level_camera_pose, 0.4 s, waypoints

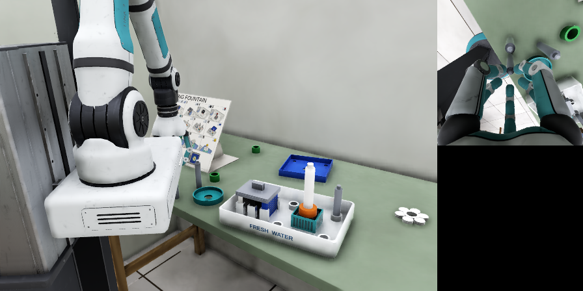R -157 381 926, 0 100 0, 84 0 -54, 32, tips 0 -24 146, 23 -8 147, 14 19 146, -14 19 146, -23 -7 146. Base. Camera 506, -1 34 94, 100 4 0
R461595481500600500584500446032t500500500i500500500m500500500r500500500l500500500 B500500500

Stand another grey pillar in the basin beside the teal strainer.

R461605482500600500584500446033t500499500
